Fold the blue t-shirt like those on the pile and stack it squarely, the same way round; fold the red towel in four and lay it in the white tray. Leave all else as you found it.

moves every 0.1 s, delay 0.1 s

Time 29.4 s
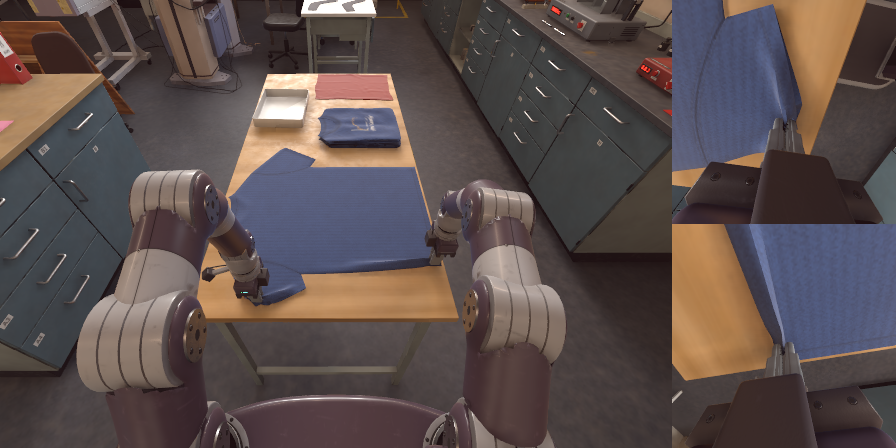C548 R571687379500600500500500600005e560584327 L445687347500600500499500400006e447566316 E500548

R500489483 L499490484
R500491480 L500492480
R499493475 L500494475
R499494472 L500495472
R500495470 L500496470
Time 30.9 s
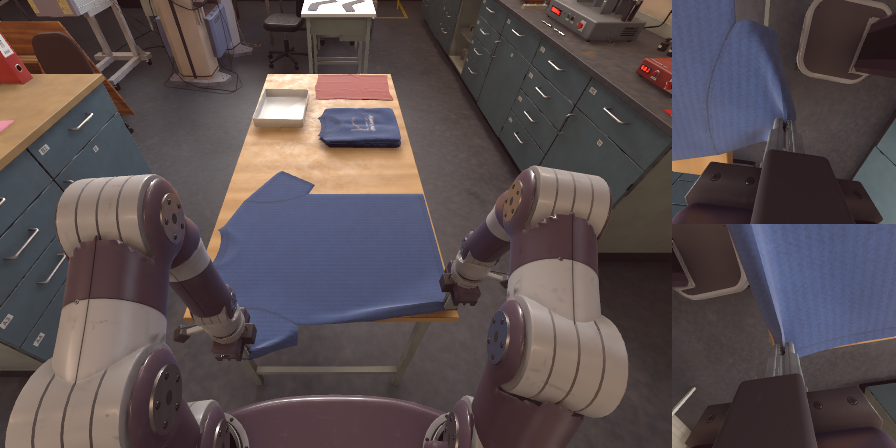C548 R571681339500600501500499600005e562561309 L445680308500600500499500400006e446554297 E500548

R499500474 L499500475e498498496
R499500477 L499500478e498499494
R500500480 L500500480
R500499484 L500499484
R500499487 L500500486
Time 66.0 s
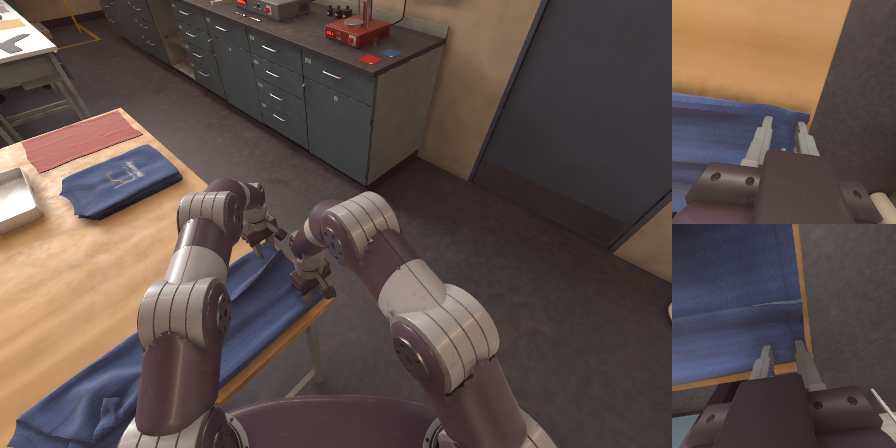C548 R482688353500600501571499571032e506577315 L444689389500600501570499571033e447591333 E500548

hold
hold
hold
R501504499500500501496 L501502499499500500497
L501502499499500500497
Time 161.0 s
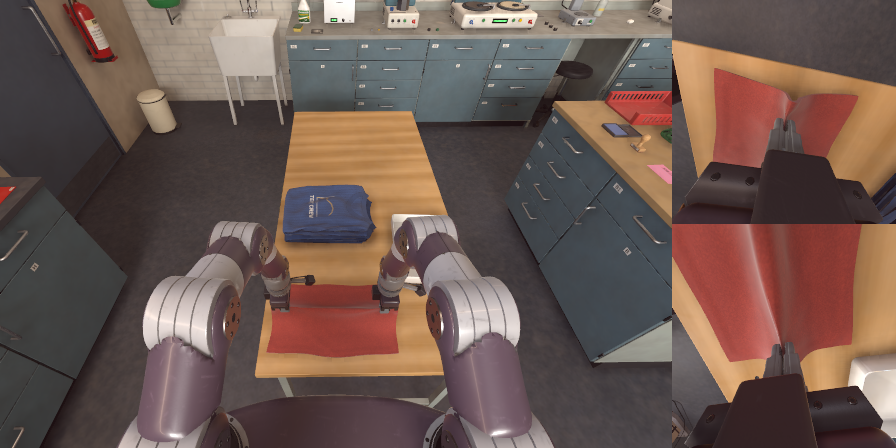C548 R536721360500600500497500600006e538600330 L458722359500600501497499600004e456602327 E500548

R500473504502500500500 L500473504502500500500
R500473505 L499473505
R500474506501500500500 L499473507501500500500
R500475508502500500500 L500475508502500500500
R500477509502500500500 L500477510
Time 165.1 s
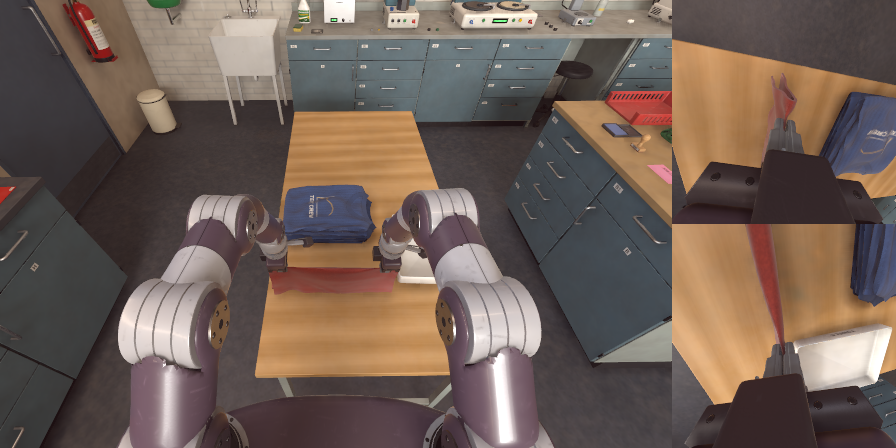C548 R535698379499598520497480598006e539585327 L458699378500598520497480598004e455587324 E500548

R500514489505500500500 L501515488505500499500
R500516487506500500500 L501516486506500499500
R500515485506500501500 L500515485507500499500
R501514483507500501500 L500514483507500499500
R501513481508500501500 L500513482508500499500
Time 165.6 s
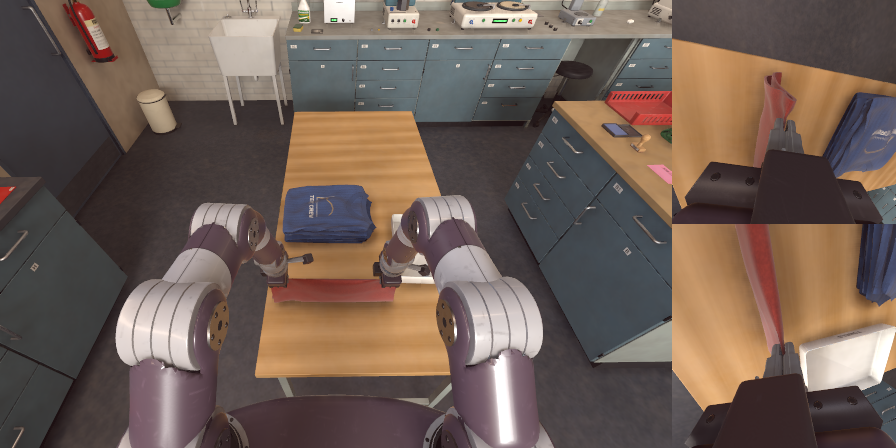C548 R535706374498596528497472596006e539588326 L458706373501596528497472596004e455589323 E500548

R501512480508500501500 L501512481508500500500
R501511481507500501500 L501512481507500500500
R501510484506500500500 L501511483506500499500
R501511484506500500500 L500511484506500499500
R500513482507500501500 L500512483507500500500
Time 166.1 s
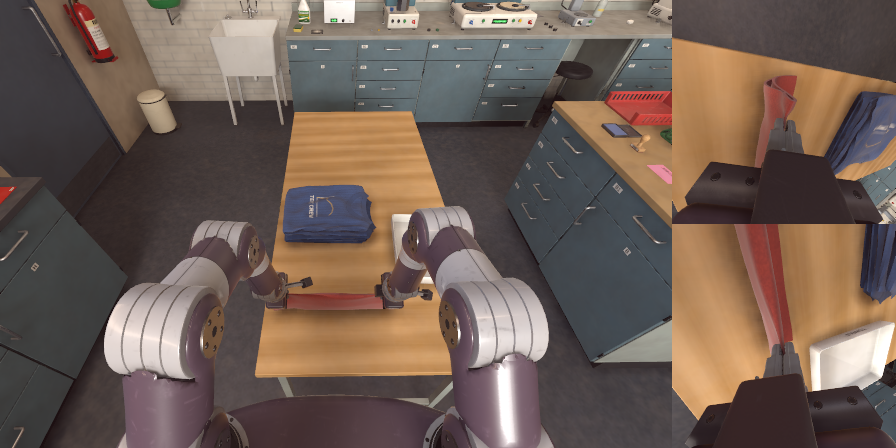C548 R536713365496591541498459591006e539594324 L458714363503591541497459591004e455595318 E500548

R500514481508500501500 L500513482508500500500
R501513481508500501500 L500514481509500499500
R501513481508500501500 L501514481509500499500
R501514481508500501500 L501514481509500499500
R501514482508500501500 L501514482508500499500
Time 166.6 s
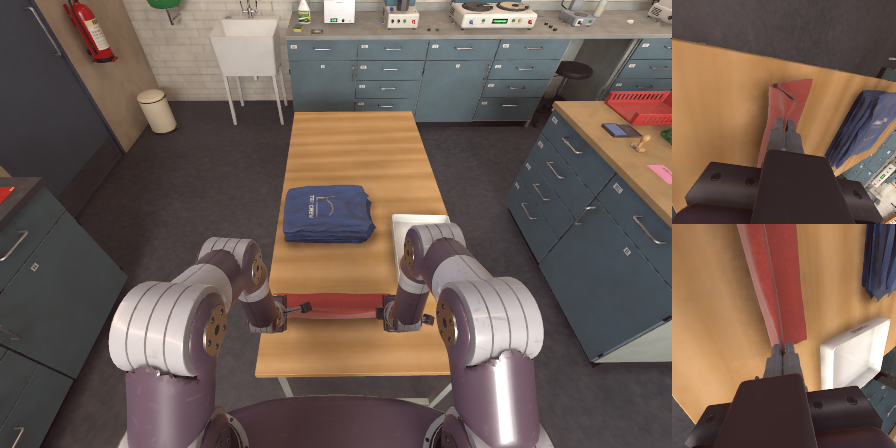C548 R536720356495585552499448585006e539601323 L458721355503585552496448585004e456602316 E500548

R501514481508500501500 L501514481508501499500
R501513481508500501500 L500514481508501499500
R501512481507500501500e499527498 L500513481508500499500
R501512482507500500500 L500512482507500499500
R501511484506500500500 L501510484506500499500
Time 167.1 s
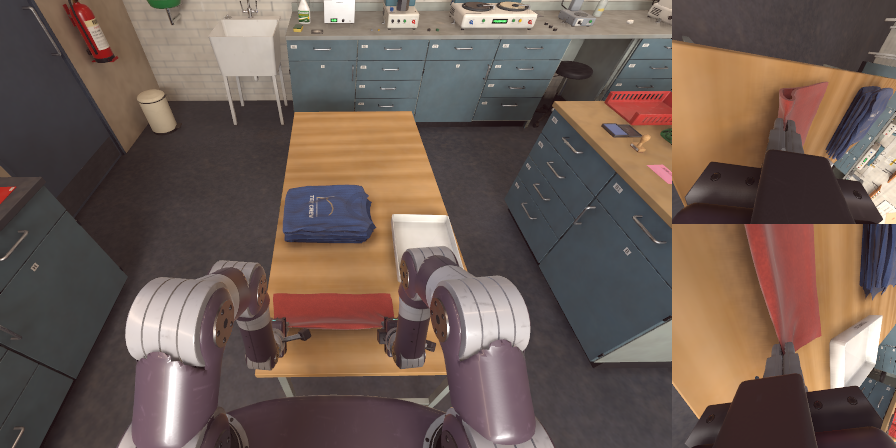C548 R536727346493577564500436577006e539616321 L458728344505576564496436576004e456616312 E500548

R500508487505500501500 L500509486505500499500
R500507489504500501500 L500508488504500499500
R500505491503500500500 L500505491504500499500e498509477
R501504493502500500500 L500503494
R500501496 L500501495
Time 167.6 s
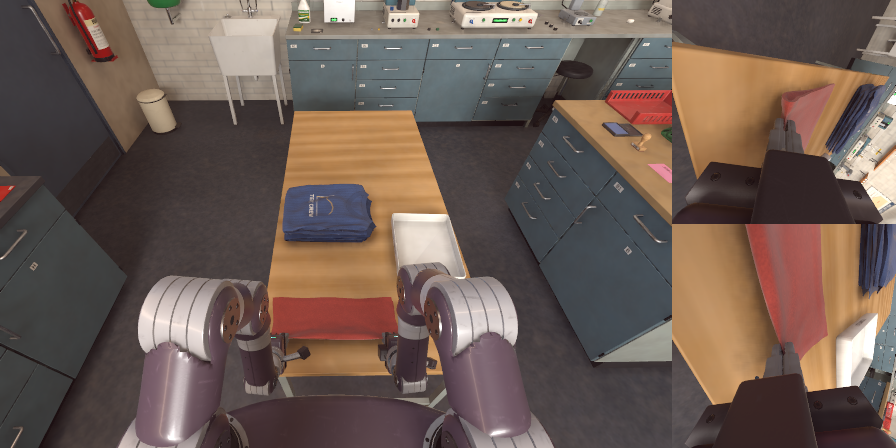C548 R536731340493572569500430572006e538624318 L459732339507571570495430571004e455622305 E500548

R500500498
hold
hold
hold
R500498498501500500510 L500498498501500500512e501500504
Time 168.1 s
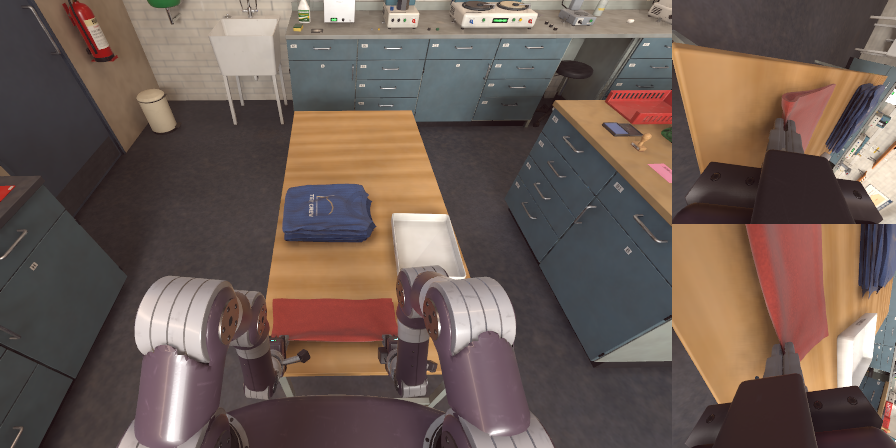C548 R536731339492571570500430571006e538624318 L459732338507571570495430571004e455623305 E500548

R500497497501500500522 L500497498501500500524e501500506
R500497496 L500497497e501499505
R500497495 L500497495e501498504
R500496494 L500496494500500500500e502498503
R501495492 L500495492e502497503
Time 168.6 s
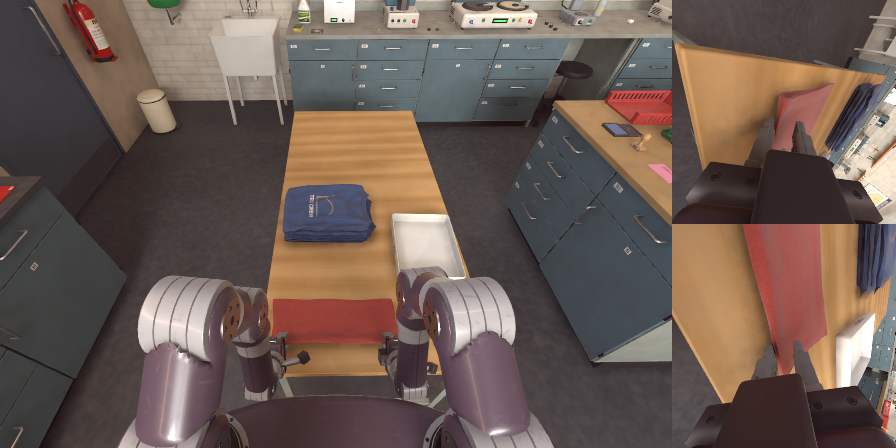C548 R536731338493571570500430571028e538625318 L459732337507571571495430571028e456623307 E500548

R501493489 L500493489
R500491487500500500503 L501491487500500500503
R500487487 L501488487
R500486488 L501486489
R500491493e499495500 L500491492e502495506
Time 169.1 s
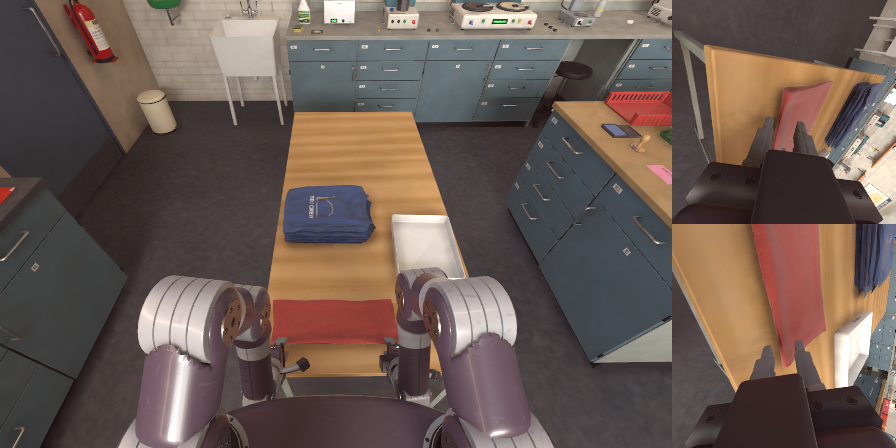C548 R537728332493571570500430571031e538622317 L459728331506571570495430571031e457620307 E500548

hold
R500499500
L500499500
hold
hold
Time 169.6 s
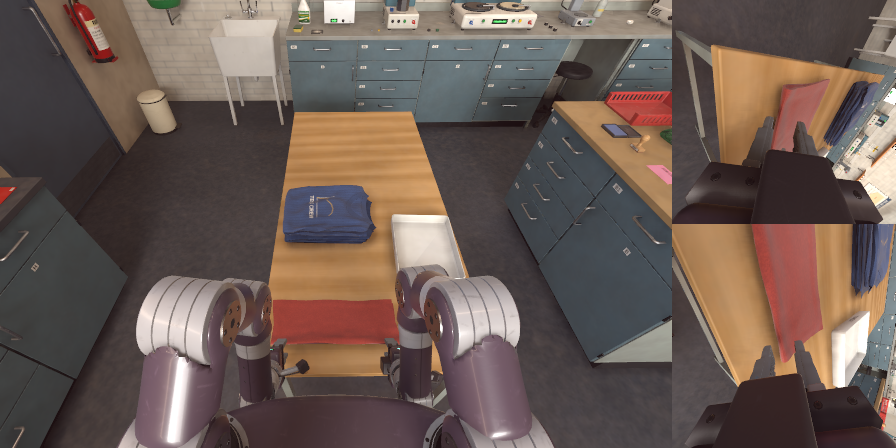C548 R537726331493571570500430571031e537622317 L459727330506571570495430571031e457620308 E500548

hold
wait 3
R500500499
hold
hold
hold
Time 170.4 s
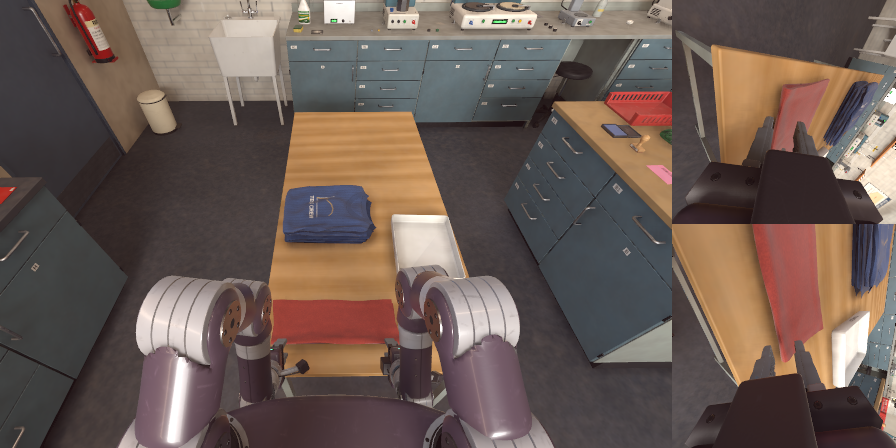C548 R537726331492571570500430571031e537622317 L459727330506571570495430571031e457620309 E500548

R499498500499501502500 L500499499
R497497500498502504500 L499498498
R495495501497503505500 L498497498499500500500
R493492501495504506500 L496496498
R491490502493507508500 L495495497498500501500
R489488503492509510500 L494494497498499502500
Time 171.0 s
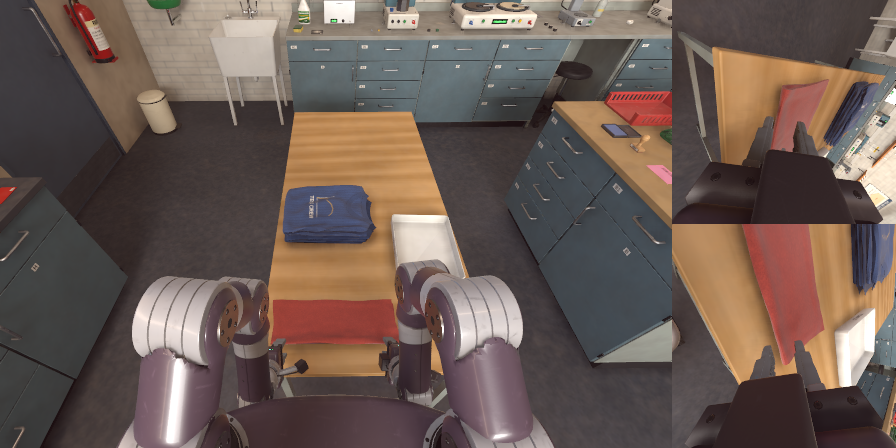C548 R534724332490574567508434574031e537618318 L458726330507572570495431572031e456619309 E500548

R488488503491510510500 L493493496497499502500
R487489504490511510504 L493492496497499502500
R486491505490512510500 L493493496497499502500
R486494506490513510505 L493493496497499502500
R486497506490513509500 L493492497497500502500
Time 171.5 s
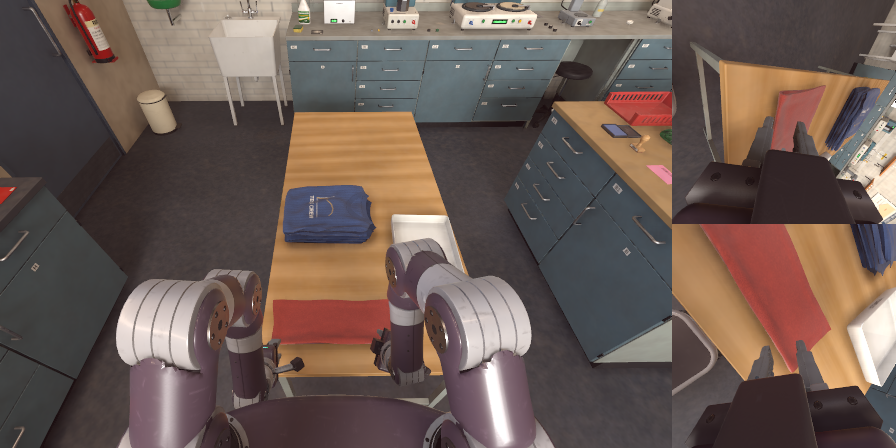C548 R527719335488583555537452580039e530603320 L454722328503576565496435576031e453612310 E500548

R486499505489513509505 L493493497497500502500
R486500505489513508500 L492493496497499502500
R486500506490513507505 L493492496497499502500
R486500507490514506500 L493493496497499502500
R486500507490514505504 L493493497497499502500
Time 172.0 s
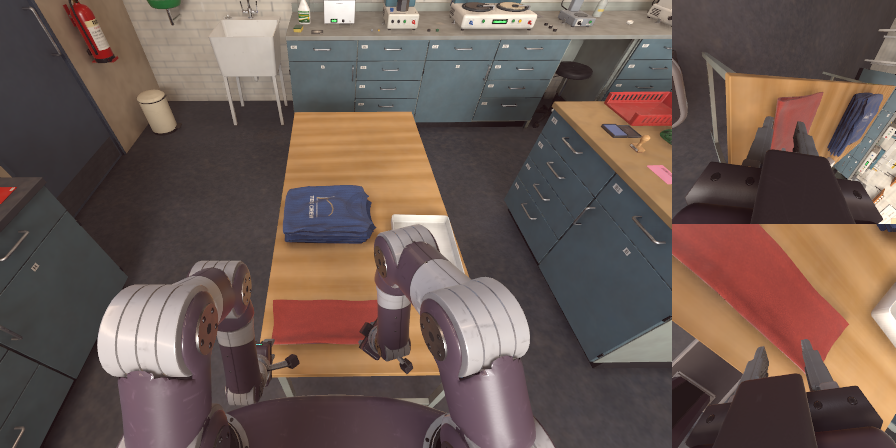C548 R520719338487590542562474574048e525597320 L450719326500579561498439579031e450606310 E500548

R486501507490514505500 L493492497497499502500
R486501507490515504505 L493492496497499502500
R486501508490515503500 L493493496497500502500
R486501508490515503503 L493493496497500502500
R486501508491515503500 L493493496497499501500
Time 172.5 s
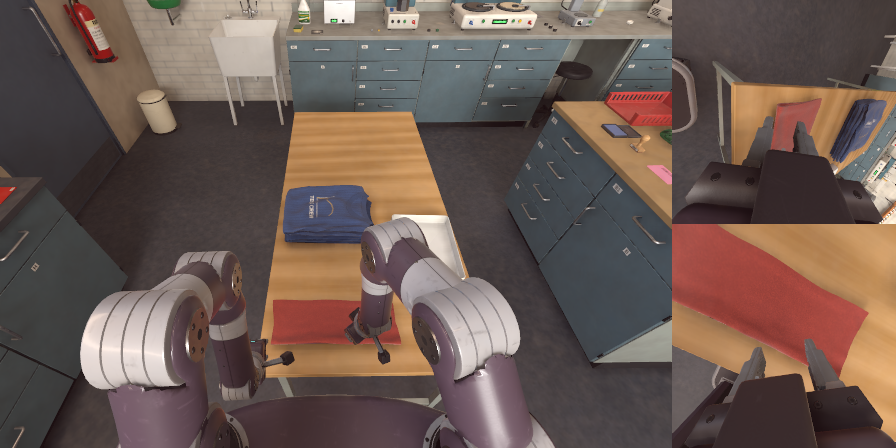C548 R512720343490596527582492557061e520595321 L447715325496583556499444583031e447600310 E500548

R486501509491515502500 L493492496497499501500
R486501509491515501500 L493492496497499502500
R486502510491515500500 L493492497497500502500
R486503510492516499500 L494493496497500501500
R485503510492516499500 L494493496497499501500
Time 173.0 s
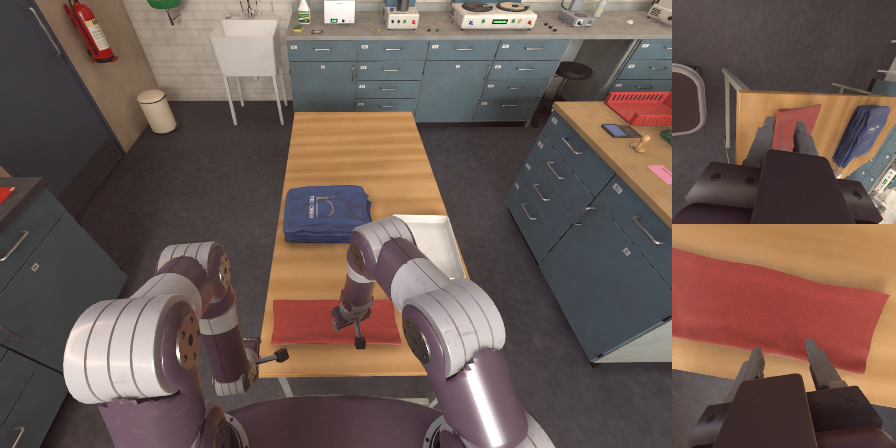C548 R505721348494599513595501532060e515598323 L443711323494585552500448586031e444594309 E500548

R486502510493515499500 L494493497497499501500
R487502509494513499500 L494493497497500501500
R490502508495511498500 L495494497498500501500
R492502506496509498500 L497495497498500501500
R495502504497506499500 L498497498
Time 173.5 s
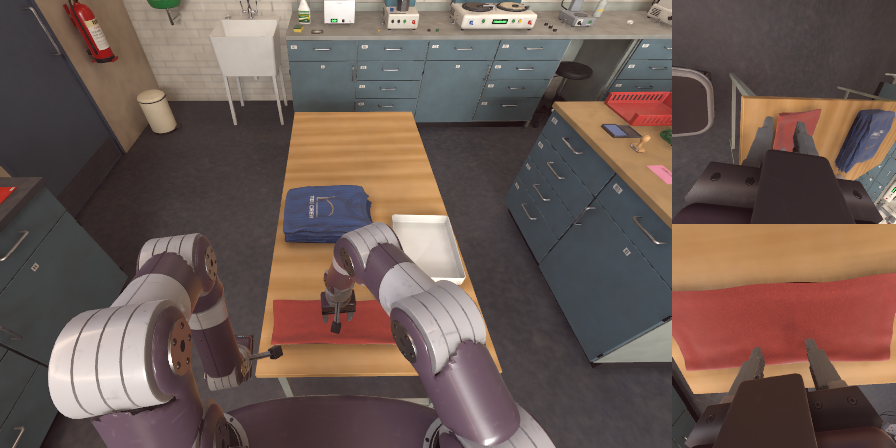C548 R498723353500600502600500508060e512603324 L440708321492588547499453588031e442589309 E500548

R497501502498504500500 L499498498
hold
hold
hold
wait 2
L502499500
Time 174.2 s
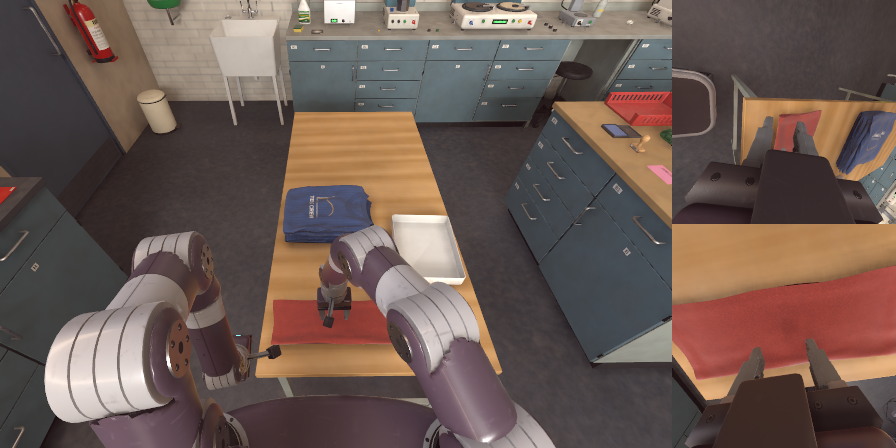C548 R497723354500600499600500503060e512605324 L439708321492588546500453588031e441589308 E500548

R501499499
L501499499
hold
hold
R501501499
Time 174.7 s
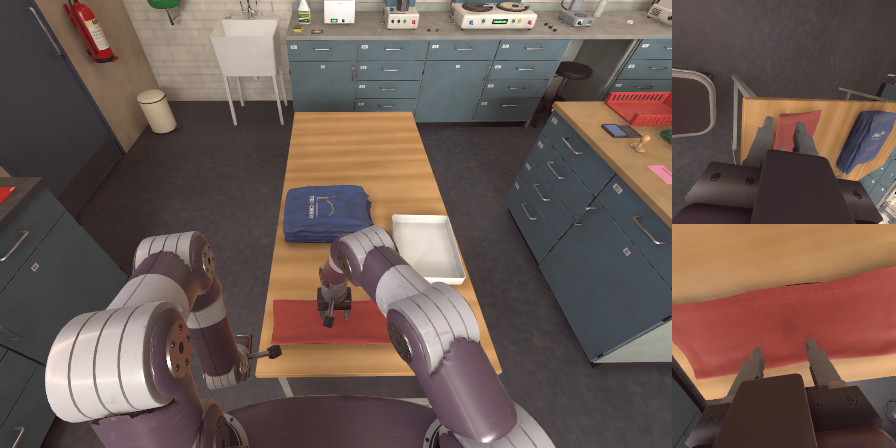C548 R497723354500600500600500503060e512605324 L439708321492588546500453588031e442589308 E500548

R501504499
R501507499
R500509500500501500500
R500513500
R500516500
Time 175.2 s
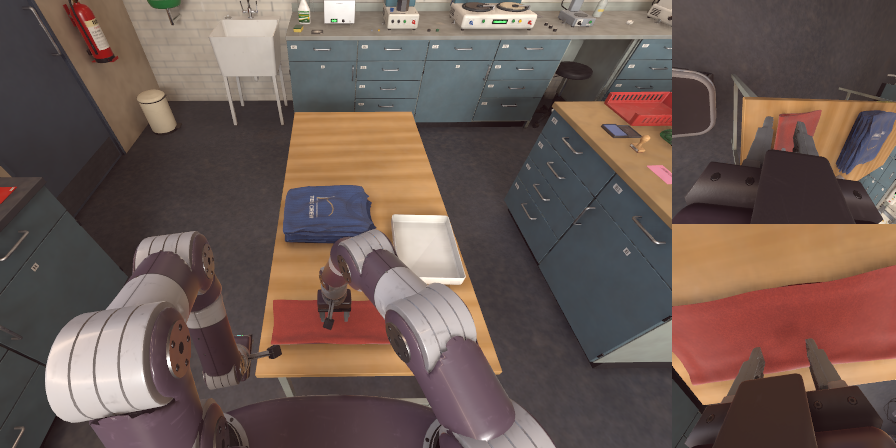C548 R497728354500600499600500502060e512609324 L439708321492588546500453588031e441589308 E500548

R500518499
R500517500501501500500
R500514499
R501511499
R500508500
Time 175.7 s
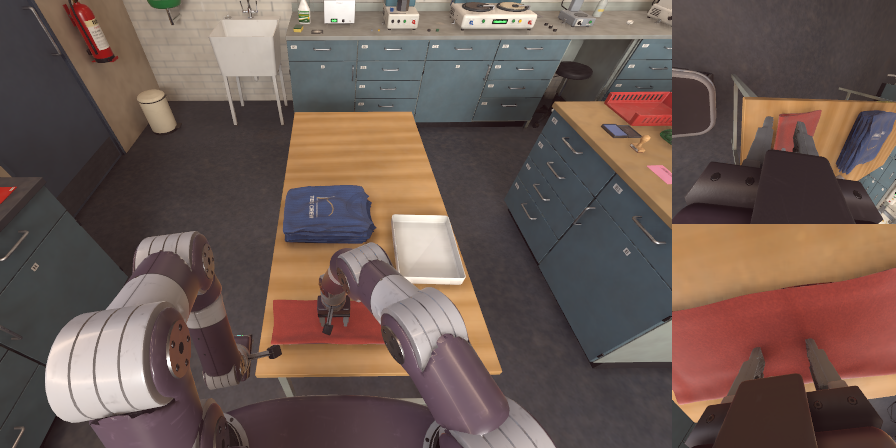C548 R497736354501600499600499501060e511617324 L439708321492588546500453588031e442589308 E500548

R500506499
hold
hold
hold
R501505499
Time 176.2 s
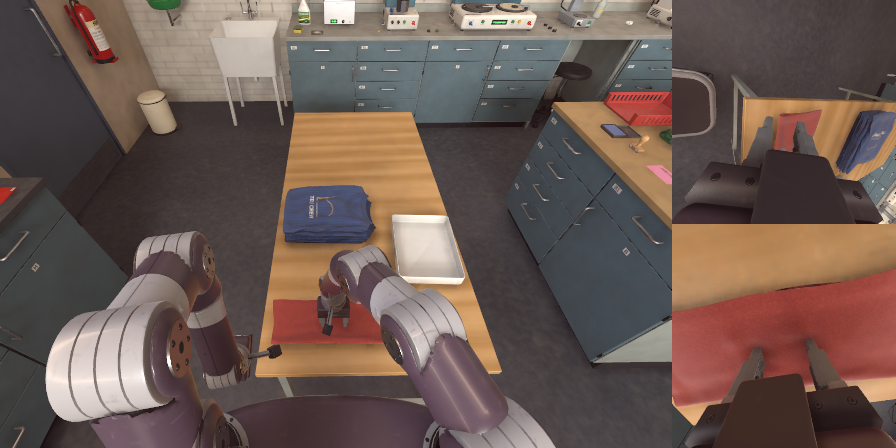C548 R496737355500600500600500501060e511619325 L439708322492588547500453588031e441589309 E500548

R501505499500500500490
R501505499500500500490
R501505499500500500496
hold
R501505499500500500490
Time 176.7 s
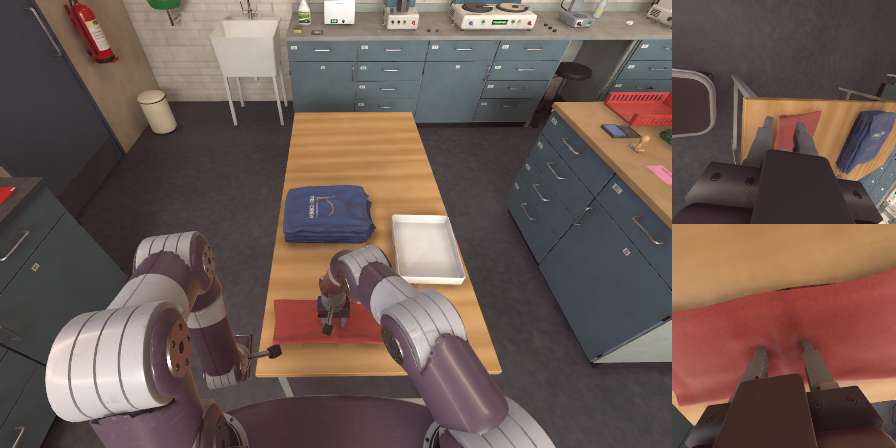C548 R496737355500600500600500501049e511619325 L439708322492588546500453588031e442589309 E500548

R501505499500500500490
R502505498500500500497
hold
R502505498499500500490
R502505498499500500490
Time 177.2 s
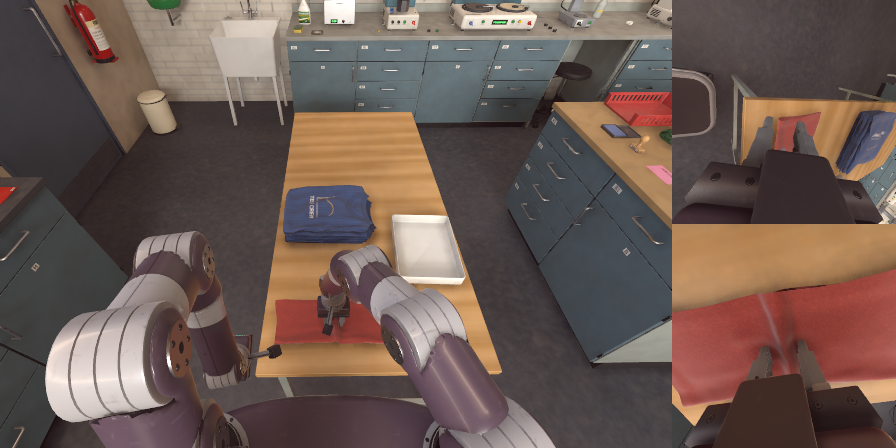C548 R496737355500600500600500501029e512619325 L439708322492588546500453588031e442589309 E500548

R502505498500500500495
hold
R502505498500500500490
R502505498500500500490
R502505497499500500495
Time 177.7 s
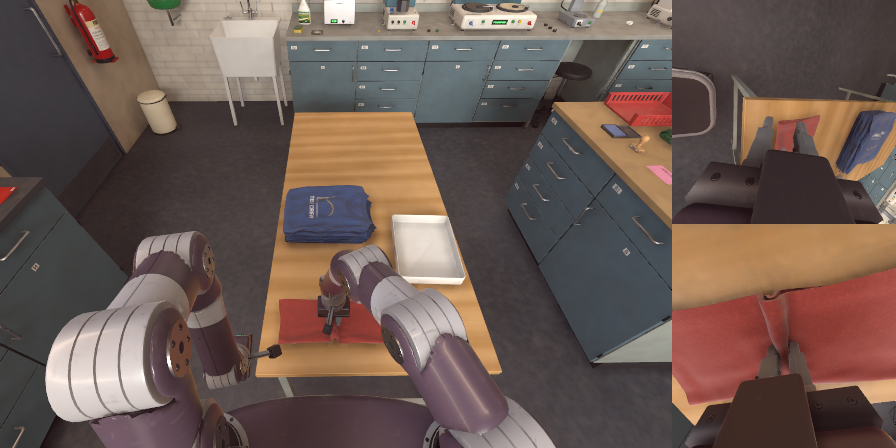C548 R496737356500600500600500501017e512619325 L439708322492588546500453588031e442589309 E500548

hold
hold
hold
R502505498500500499492
R502505498500500499492
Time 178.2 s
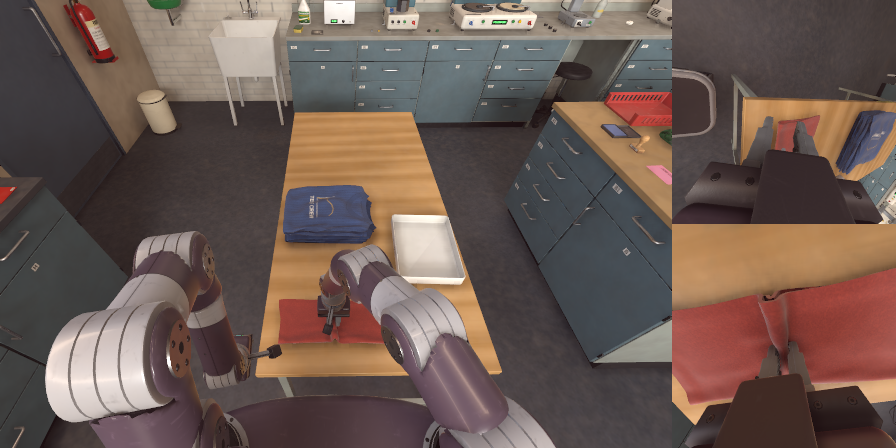C548 R496737355500600500600500501012e512619325 L439708322492588546500453588031e442589309 E500548

R502505498500500500494
R502505498500500500494
R502505498499500500494
hold
hold
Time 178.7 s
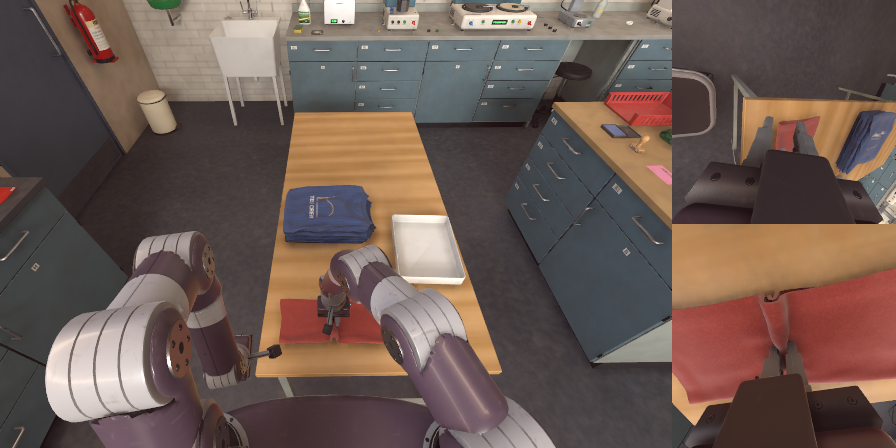C548 R496737356500600500600500501011e512619325 L439708322492588546500453588031e442589309 E500548

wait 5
R502503497
R502501497
R501498498
R501495498
R501490498
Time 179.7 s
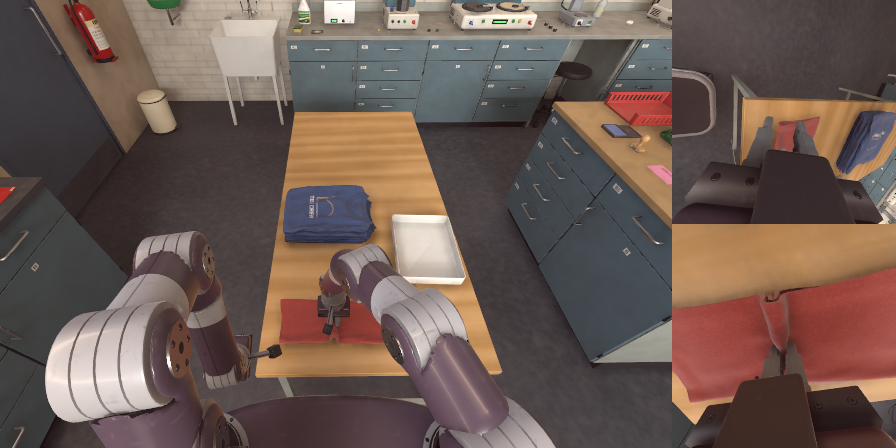C548 R496736355500600499600500501010e511617324 L439708321492588546500453589031e442589308 E500548

R501486498
R501483499
R501481499
R501478499
R501476499
